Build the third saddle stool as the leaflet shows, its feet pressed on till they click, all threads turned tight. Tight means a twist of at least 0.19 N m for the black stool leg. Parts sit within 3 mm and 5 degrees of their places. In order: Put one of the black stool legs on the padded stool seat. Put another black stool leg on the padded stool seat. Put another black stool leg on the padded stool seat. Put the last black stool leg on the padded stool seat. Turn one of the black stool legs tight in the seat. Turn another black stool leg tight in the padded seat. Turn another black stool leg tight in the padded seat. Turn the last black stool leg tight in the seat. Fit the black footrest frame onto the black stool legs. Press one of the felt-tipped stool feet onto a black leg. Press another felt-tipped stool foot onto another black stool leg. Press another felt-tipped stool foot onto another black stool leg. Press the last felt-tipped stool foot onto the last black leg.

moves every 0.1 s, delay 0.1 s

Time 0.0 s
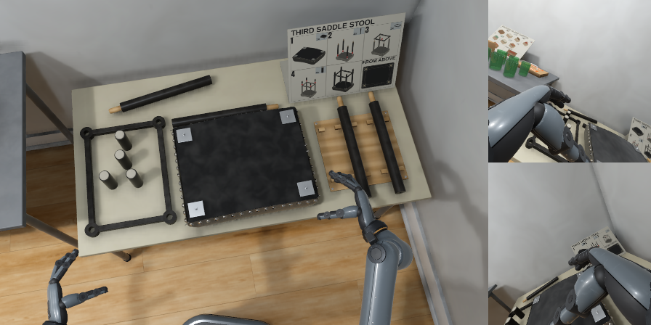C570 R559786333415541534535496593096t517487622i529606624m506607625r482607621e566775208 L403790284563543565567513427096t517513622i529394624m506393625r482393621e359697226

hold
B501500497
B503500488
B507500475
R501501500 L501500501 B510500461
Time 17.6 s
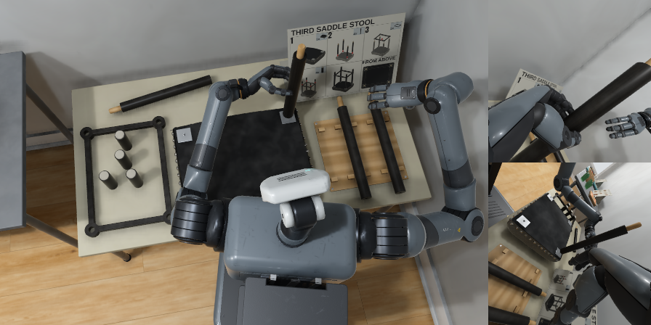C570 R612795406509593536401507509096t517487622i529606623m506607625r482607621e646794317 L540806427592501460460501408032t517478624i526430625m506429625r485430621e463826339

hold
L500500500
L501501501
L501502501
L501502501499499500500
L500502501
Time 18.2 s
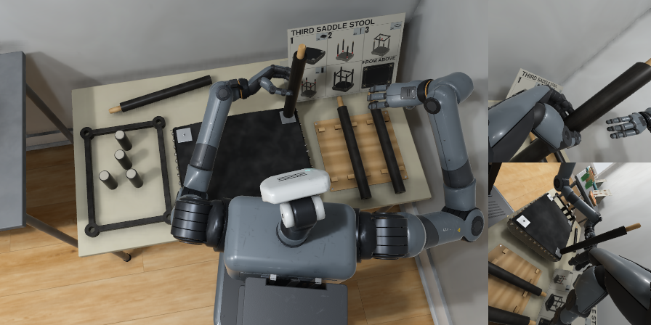C570 R612795406509593536401507509096t517487622i529606623m506607625r482607621e646794317 L540807427592501460460501408032t517478624i526430625m506429625r485430621e463826339

L500502500
L500503500
L500504500
L500504499
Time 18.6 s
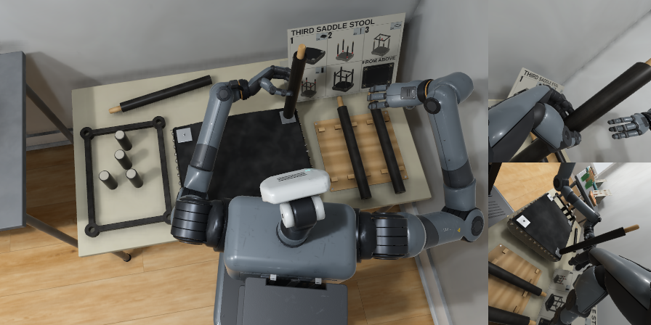C570 R612795406509593537401507509096t517487622i529606623m506607625r482607621e646794317 L541808427592501461461500408032t517478624i526430625m506429625r485430621e463826339

L500504499e495499501
L500504500e493499502
L499504500
L500504500
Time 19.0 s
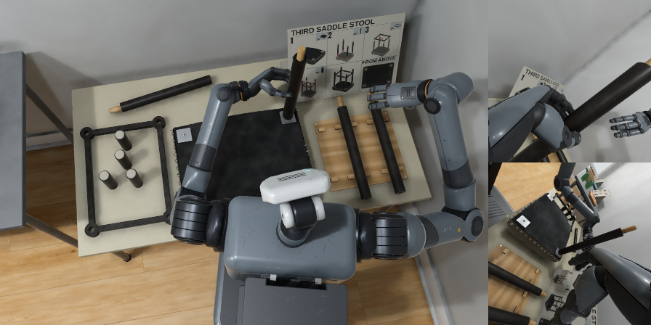C570 R612795406509593537401507509096t517487622i529606623m506607625r482607621e646794317 L540810427592501461461500408032t517478624i526430625m506429625r485430621e462826339

L500504500
L500504499
L500506499
L500499500
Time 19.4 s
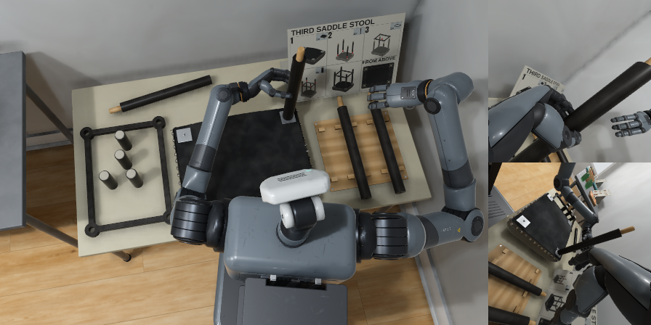C570 R612795406509593537401507509096t517487622i529606623m506607625r482607621e646794317 L540811427592501461461501408032t517477624i526429625m506429625r485430621e462826339

Lt502476493r500502500
hold
hold
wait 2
L501500500500506500500
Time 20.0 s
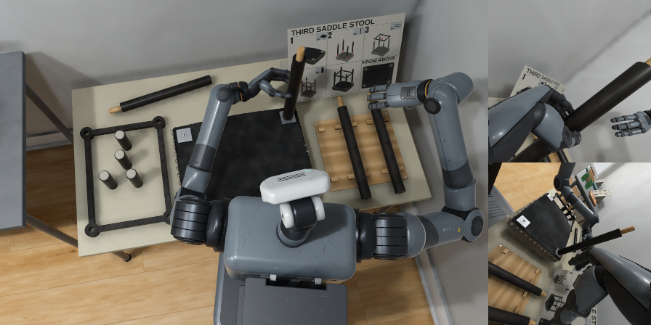C570 R612795406509593537401507509096t517487622i529606623m506607625r482607621e646795317 L540811427592501461461500408032t517477624i526429625m506429625r485429621e462826339

L502500501500512500500
L502500502500514500500
L502499502500513501500
L502497501500508501500
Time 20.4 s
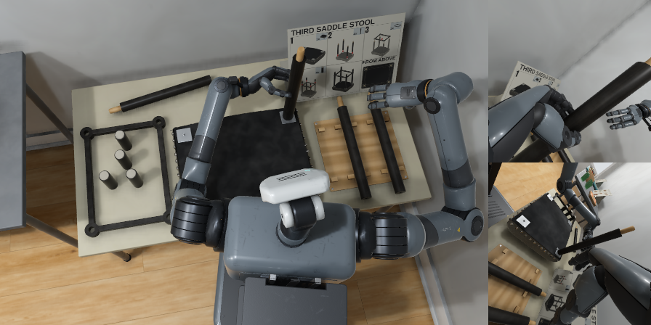C570 R612795406509593537401507509096t517487622i529606623m506607625r482607621e646795317 L541811428584501446446500416032t517477624i526429625m506429625r485429621e462822348

L501495500500503500500
hold
hold
R499493497495510501500t500502501i500498501m500497500r500497500 L500498499t503482495i499510497m500506498
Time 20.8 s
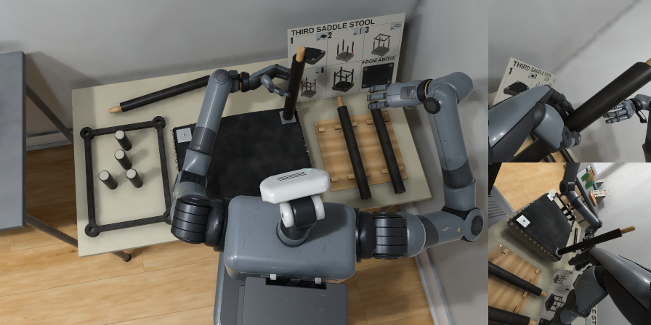C570 R612795406509593536401507509096t517487622i529606623m506607625r482607621e646795317 L541811428582501442442500418032t516478624i526430625m506429625r485429621e462821350

R497489495489521503500t500508502i499492501m500492500r501492500 L500500500500500500500t501494499i500503499m500502499r500501500
R496494495484529504500t500511501i499489501m500488500r501488500 Lt500501500i500499500m500499500r500499500
R496502497482535504500t500510501i499488500m500488500r501488500 L497500501i500498500m500498500r500498500
R496511499481539503500t500512500i499489500m500488500r501488500 L486500509t500501500i500498500m500498500r500498500
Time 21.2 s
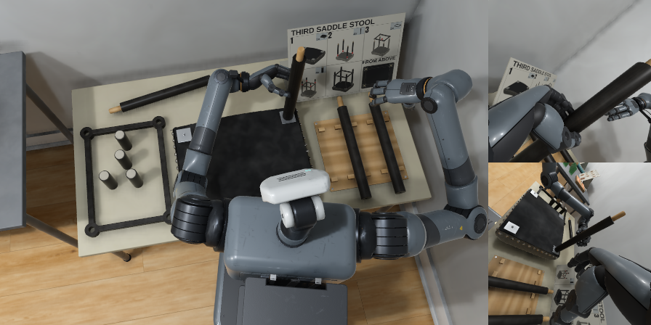C570 R611792404513597519406506534087t517495624i528598625m506599625r483599621e648791318 L541811428582501442442500418034t516479624i526429625m506428624r485429621e463821350

R496518500481541503500t500512500i499488500m500488500r501488500 L472501518500499501500t500502500i500498500m500498500r500497500
R496523501482541502500t500511500i499489500m500488500r501488500 L457504525501496508500t501505500i500495500m500495500r500495500
R497527501483541501500t500504500i500495500m500495500r500495500 L447507527502493516500t501503500i500497500m500497500r500497500
R497532501485542499500t500503500i500496500m500496500r500496500e497505503 L442511524503490521500t501504500i500495500m500495500r500496500
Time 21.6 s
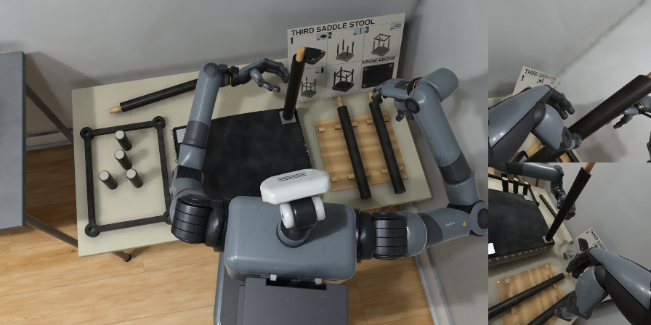C570 R609801403508598480447522582055t517510624i527581625m506582625r484581621e649788319 L527812437583509445446496416042t516483624i526424625m506424625r485424621e455815355

R497536501487542497500t500503500e495509504 L441515520503489522500i500497500m500498500
R497539501489543496500t500503500m500498500 L441519517503489523500t500502500
R497542502490543494500i500498500 L441521515503489523500
R497545502493543492500t500507499i500495499m500497499 L442523514503490522500
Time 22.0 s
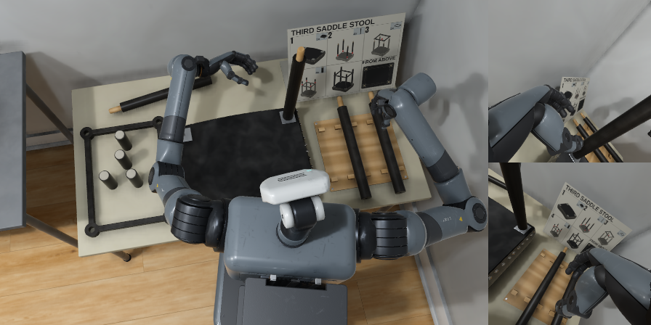C570 R608815403494592462498538592051t517512624i526579625m506580625r485579621e647791321 L504819445584535458461486409047t517485624i526421625m506421625r485421621e445811354

R496548501496543490500t500501500i500499500m500499500 L443525513503490522500
R496551500500542488500i500502500 L444525512503489523500
R496553500503540486500t500498500 L445526512503489523500
R495554500507537484500 L446528512503490523500
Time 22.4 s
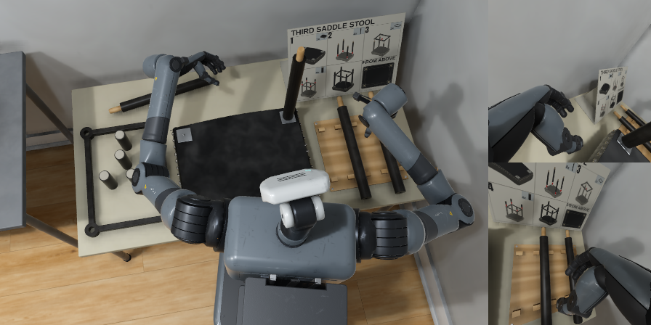C570 R606838404482592465565538566047t517515624i526578625m506579625r485579621e640802324 L476832452570567475484480403048t517485624i526421625m506421625r485421621e433806351

R494555500510534484500 L446530512503489523500
R495551499513529485500 L448532511504489523500
R496545498514524487500 L449533510504489523500
R497535498513517490500e484514497 L451535510503489524500
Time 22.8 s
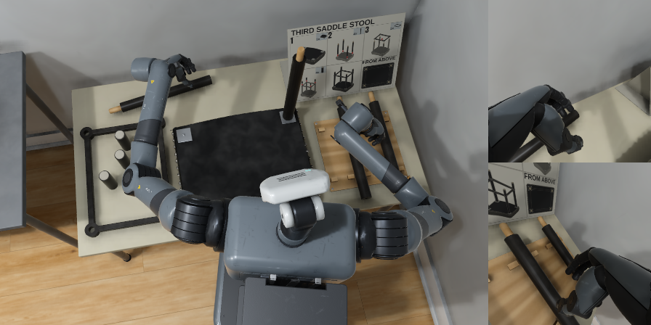C570 R604861404492599487594512531048t517514623i526579625m506579625r485579621e630813324 L451847458546588488506483402048t517485624i526421625m506421625r485421621e429804349

R498526499510512492500e489509498 L454538509503488524500
R499515500506507496500 L462538508503489522500
R500507500 L471537506503491520500
R500502500 L482531505503492517500
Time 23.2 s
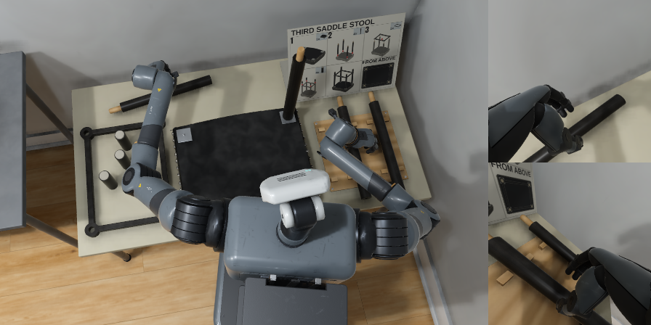C570 R604870404500600500599500517048t517514623i526579625m506579625r485579621e626815323 L433861461519598496525491403048t517485624i526421625m506421625r485421621e431805350

R500501500 L492525502502494513500
R500501500 L497516501502497507500
L500508501
L501503500
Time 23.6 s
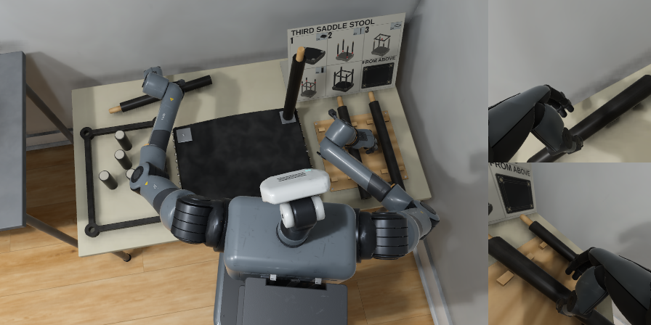C570 R604871404500600500599500516048t517514623i526579625m506579625r485579621e626815323 L427871463500600500533500406048t517485624i526421625m506421625r485421621e435808351

L500501500
L500501500
hold
hold
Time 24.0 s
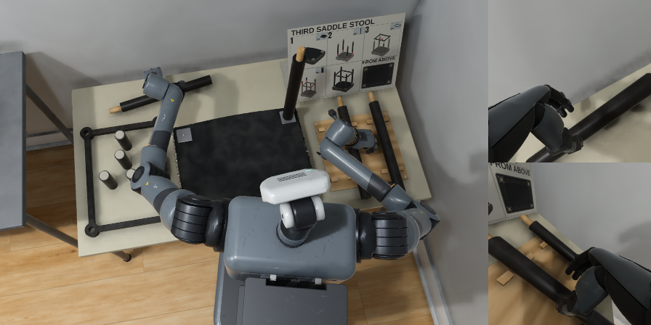C570 R604871404500600500599500517048t517514623i526579625m506579625r485579621e626815323 L427872463500600500533500406048t517485624i526421625m506421625r485421621e436808351

hold
L500505500
L501511500
L501515501
L500516501499499500500t500499500i500501500m500501500
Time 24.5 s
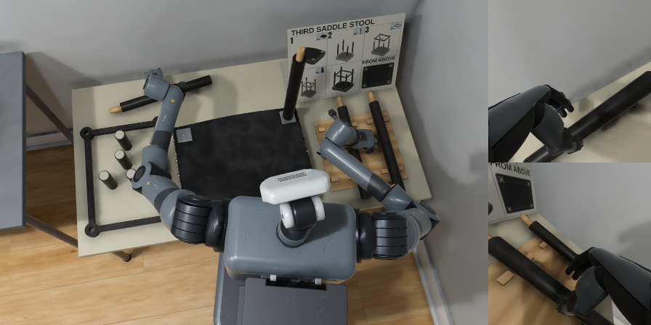C570 R604871404500600500599500517048t517514623i526579625m506579625r485579621e626815323 L427875463500600500533500406048t517485624i526421625m506421625r485421621e438809352

L501517500
L501517500t500497500i500503500m500503500r500503500
L500516500t500495500i500505500m500505500r500505500
L500513500t500495500i500505500m500505500r500505500
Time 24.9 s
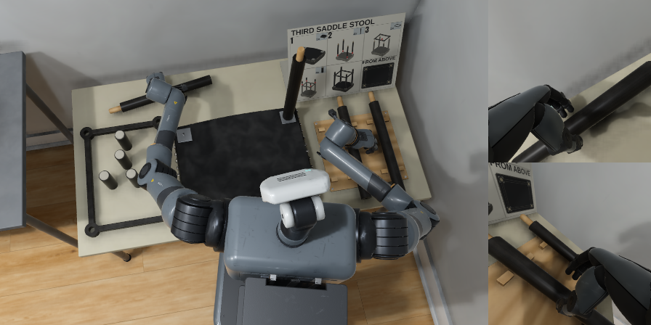C570 R604871404500600500599500517048t517514623i526579625m506579625r485579621e626815323 L427882463500600499534499406045t517484624i526422625m506423625r485422621e441809354

Lt500495500i500505500m500505500r500506500
L500502500t500496500i500505500m500505500r501506500
Lt500499500i500505500m500499500r501506500
Li500501500m500501500r500501499
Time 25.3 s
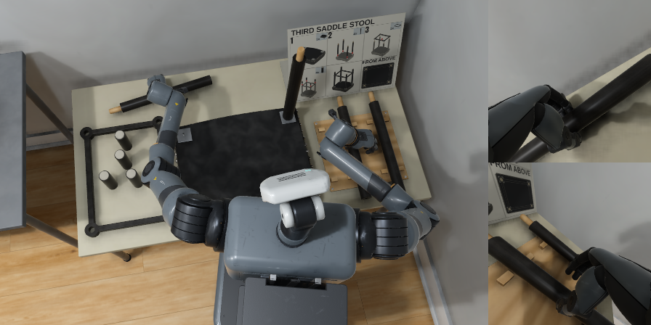C570 R604871404500600500599500517048t517514623i526579625m506579625r485579621e626815323 L427885463500600499534499406035t517480624i526429625m506429625r485429622e443809355

Lt501489498i500504499m500503499r500503499
Lt501479495i499508498m500506498
Lt502475493i499512497m500507498
Lr500504499
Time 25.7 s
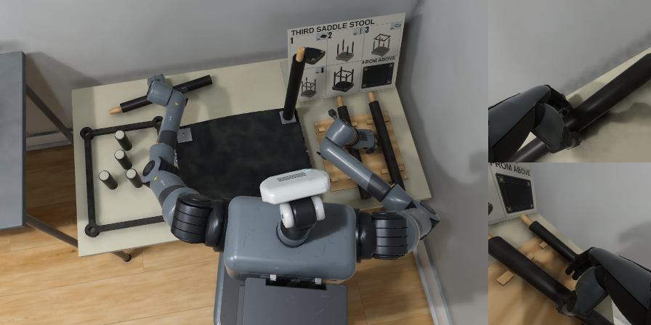C570 R604871404500600500599500517048t517514623i526579625m506579625r485579621e626815323 L427885463500600499534499406032t517478623i526430625m506429624r485429621e443809355

L500497500t502476494i499513497m500508498
L500492500
L500486500
L500481500
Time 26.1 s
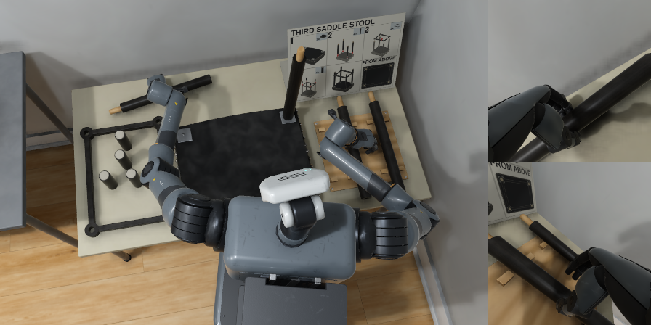C570 R604871405500600500599500517048t517514623i526579625m506579625r485579621e626815323 L427884463500600499534499406031t517478624i526430625m506430625r485429621e442809355

L500477500
L500479500
L500487500
hold
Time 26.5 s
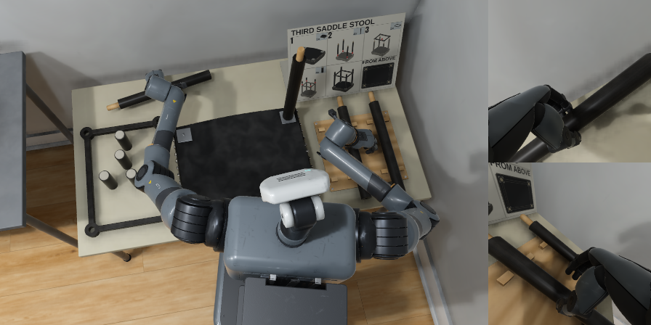C570 R604871404500600500599500517048t517514623i526579625m506579625r485579621e626815323 L427876463500600499534499406031t517478624i526430625m506430625r485430621e438809352

hold
hold
L502481498503502503500e488498491
L504462494505504506500
L506448487510507510500
